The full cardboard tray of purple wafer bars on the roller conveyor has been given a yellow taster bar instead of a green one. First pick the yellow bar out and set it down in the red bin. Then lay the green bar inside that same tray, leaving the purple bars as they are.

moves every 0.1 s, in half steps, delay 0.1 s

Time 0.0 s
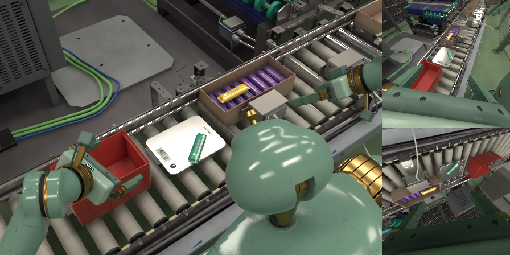C549 R573683437434567533434468432110e642710407 L460672379537556574577525442110e411689292

hold
R500506500e510500493 L500506500
R498520501e521504484 L498522501e494506489
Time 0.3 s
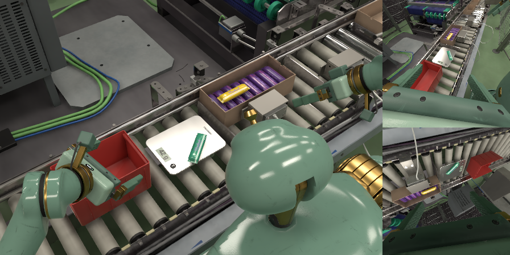C549 R573684437434567533434468432110e643710406 L460673379537556574577525442110e411689292

R498534501e522516483 L498534501e490512487
R500536500e516522488 L500536500e491520492
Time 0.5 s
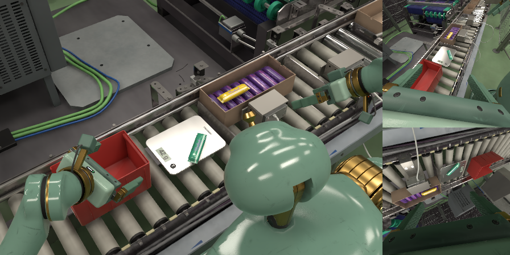C549 R573687437434567533434468432110e646712404 L459677379537556574577525442110e410691290

R502526499e511518492 L502524499e494516495
R503508498e508506491 L502506496e496502495
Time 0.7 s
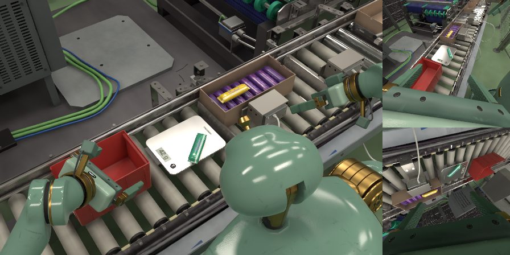C549 R573690437434567533434468432110e646713403 L459679380537556574577525442110e409692290

hold
hold
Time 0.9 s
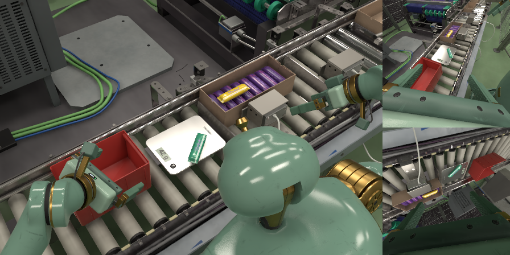C549 R573690437433567533434468432110e647714403 L460679379537556574577525442110e408693290

hold
hold
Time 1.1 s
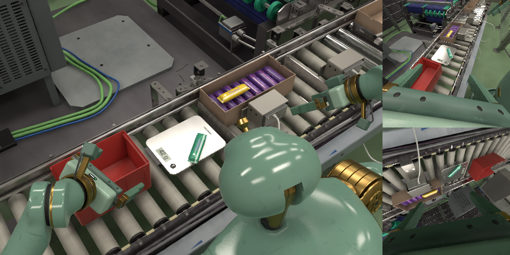C549 R573690437433567533434468432110e647714402 L460679379537556574577525442110e409692289

R492504503502498499460
R482510509505494496460 L502500499
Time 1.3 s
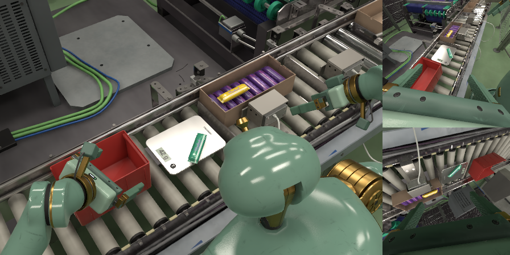C549 R573691437433567533434469431102e647714403 L460679379537556574577525442110e409692289

R464518519510486493460
R450524530514480489488
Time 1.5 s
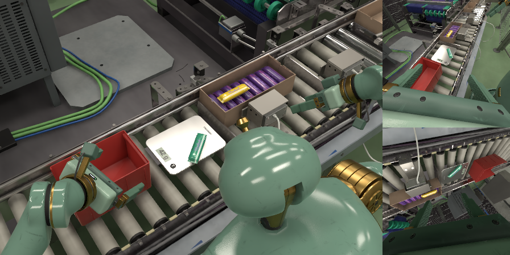C549 R569693439434568532437473427062e647712404 L460680379537556574577525442110e409692289

R442530539516476488500
R438532544518472487500
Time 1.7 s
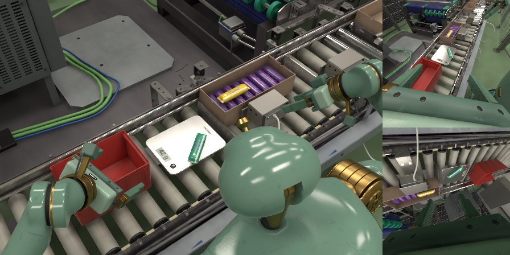C549 R563696443435569530442480421060e647708407 L460680379537556574577525442110e409692289

R439534546518470487500
R446534548516468485500
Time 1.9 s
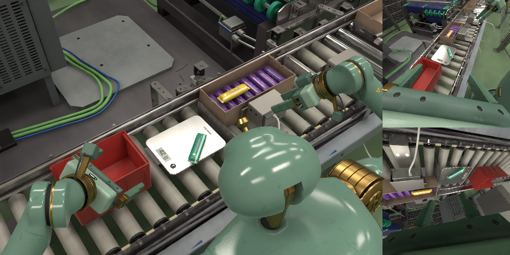C549 R558699447435571528449486415060e647705408 L460680379537556574577525442110e409692289

R452534549516468485500
R457532550515468486500
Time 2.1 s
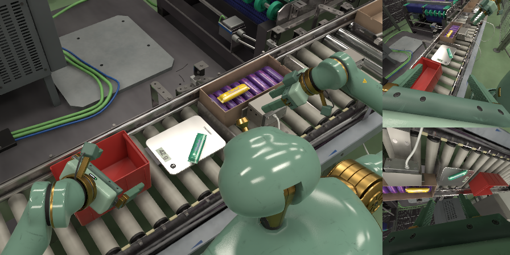C549 R551704454437574523461496408060e646692414 L460680379537556574577525442110e409692289

R461532552515468486500
R467530553515468486500e465376527
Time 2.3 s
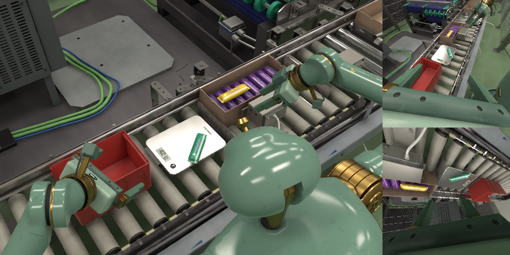C549 R547707458438576520470501405060e646685415 L460680379537556574577525442110e409692289

R471530552512468486500e447400533
R473528553512468486500e438426537
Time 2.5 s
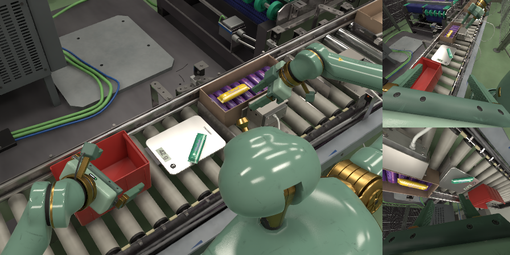C549 R544710463440578517482507402060e642671418 L460680379537556574577525442110e409692289

R475528556512468486500e432446539
R478526554511468484500e430466540
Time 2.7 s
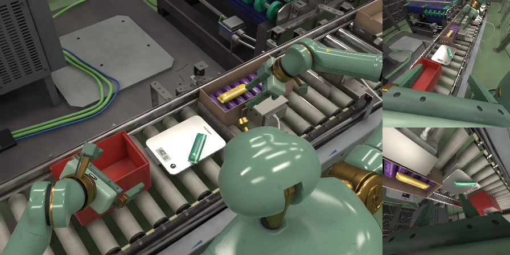C549 R540714471444582512497513401060e632660424 L460680379537556574577525442110e409692289

R481526554511468484500
R484526555509466486500
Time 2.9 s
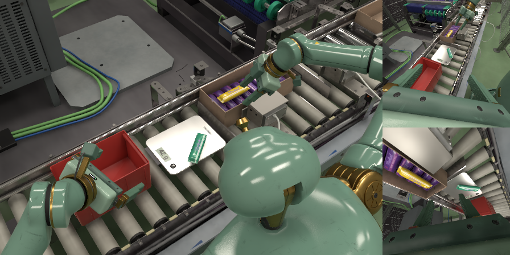C549 R538717476448585509510516402060e624657429 L460680379537556574577525442110e409692289

R488526554508466484500
R489524556508468484500
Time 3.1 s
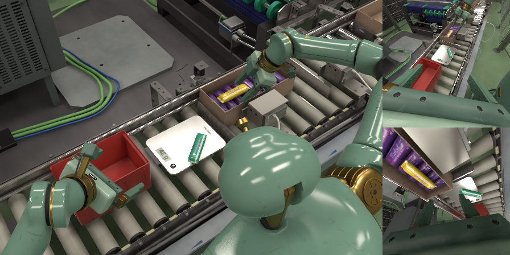C549 R537719481451587505520517404060e620657431 L460680379537556574577525442110e409692289

R492524556508468484500
R494524555508468484500
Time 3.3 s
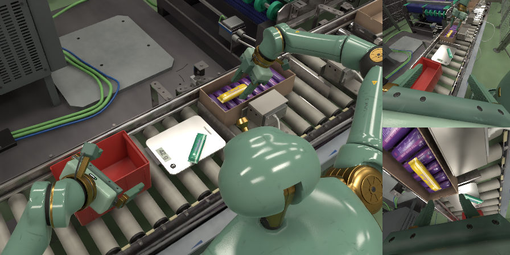C549 R536723488457590501536518408060e608657436 L460680379537556574577525442110e409692289

R497522550506470485500
R497518542506476488500
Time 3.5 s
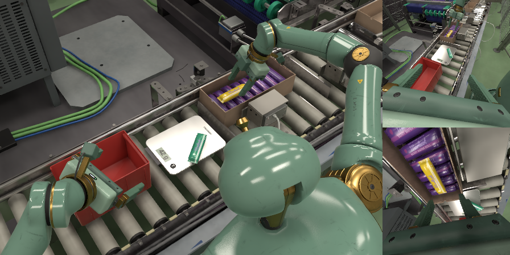C549 R535725493461592499545518412060e604658438 L460680379537556574577525442110e409692289

R497510530506482491500
R499506518504488495500
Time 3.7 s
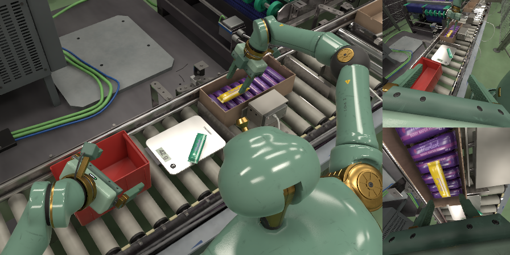C549 R535727497465594497553517417060e597660440 L460680379537556574577525442110e409692289

hold
hold
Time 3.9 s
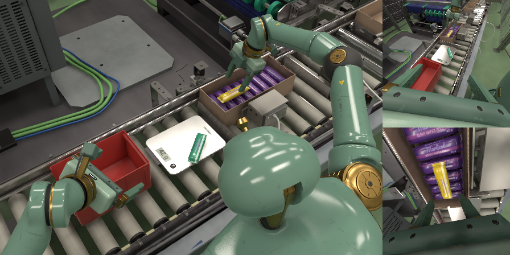C549 R535728498467594497556517419060e593662441 L460680379537556574577525442110e409692289

hold
hold
hold
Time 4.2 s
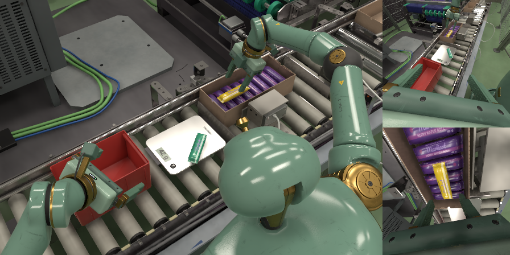C549 R535728498467594497556517419060e593662441 L460680379537556574577525442110e409692289

hold
R503498500
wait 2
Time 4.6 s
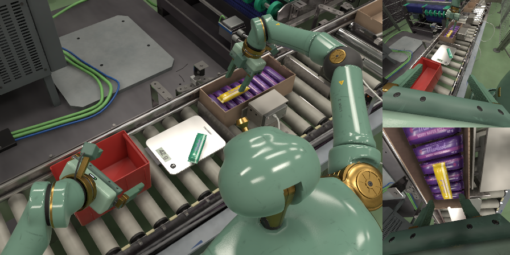C549 R535728498467594497556517419060e593662441 L460680379537556574577525442110e409692289

hold
R502496499 L502498499
Re503502500 L502496499e498502504
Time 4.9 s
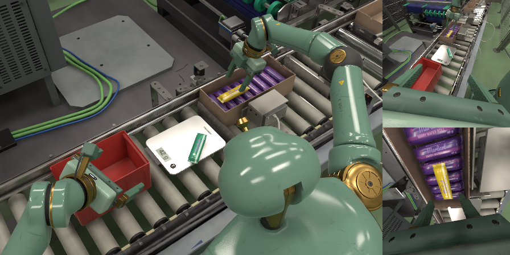C549 R535727499467594497556517419060e593662441 L460680379537556574577525442110e409692289

Re504506502 Le496506511
Re507510502 Le492512516
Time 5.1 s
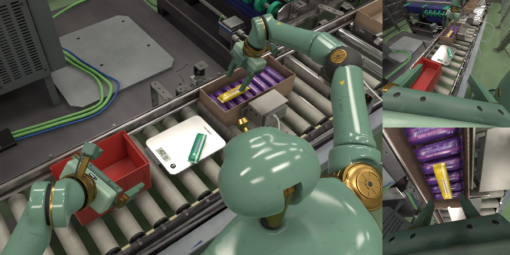C549 R535727498467594497556517419060e593662441 L460679379537556574577525442110e408693290

R500498500e508512501 Le490516523
Re508514501 Le489518526
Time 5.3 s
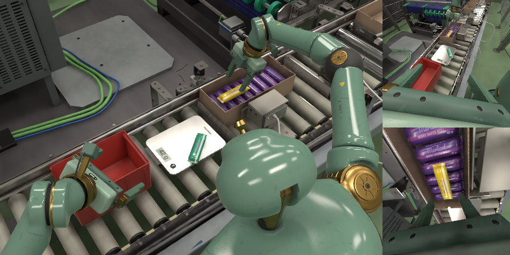C549 R535727498467594497556517419060e594663441 L460679379537556574577525442110e408694291

Re508514501 Le489516528
R500496497e508516501 Le487518530
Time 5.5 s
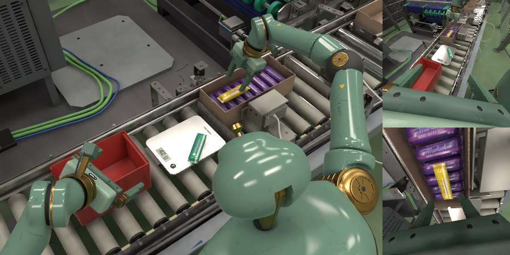C549 R535727499467594497556517419060e595664441 L460679379537556574577525442110e407696294

Re508520504 Le487518532
Re508522504 L499498498e488518534
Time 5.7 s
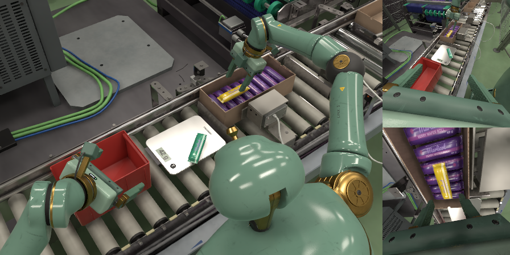C549 R535727499467594497556517419060e596667441 L460679379537556574577525442110e405698299

Re505522504 Le489516531
R502500499e504520502 L502500499e491514527
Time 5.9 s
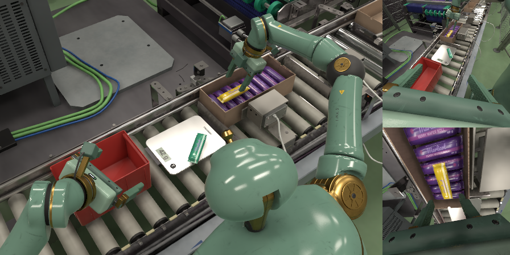C549 R535727499467594497556517419060e597668442 L460679379537556574577525442110e404699301

Re502518503 L500500500e492512523
Re501514502 L500500500e494510519
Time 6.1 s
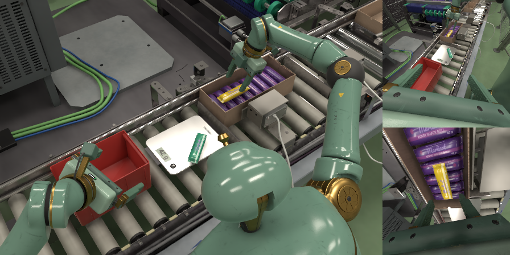C549 R535727499467594497556517419060e597671442 L460679379537556574577525442110e403701304

R499500498 Le497506512
hold
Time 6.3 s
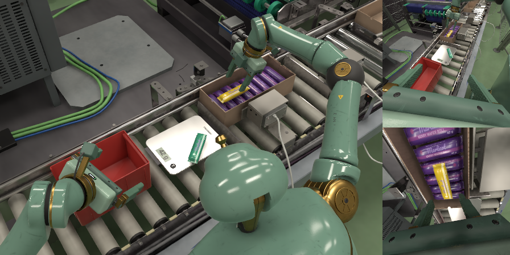C549 R535727499467594497556517419060e598673442 L460679379537556574577525442110e402702307

hold
R502500499
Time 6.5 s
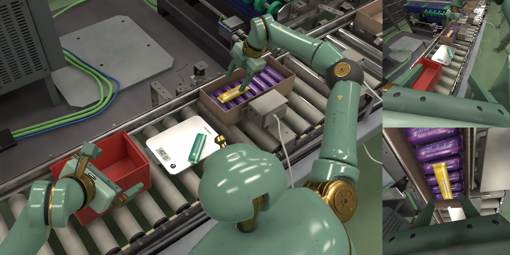C549 R535727498467594497556517419060e597672442 L460679379537556574577525442110e402702307

L500502500
hold
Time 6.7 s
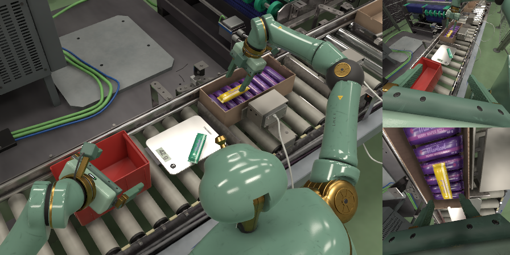C549 R535727499467594497556517419060e597672442 L460679379537556574577525442110e402702306

hold
R504510502 L502500499489482478500
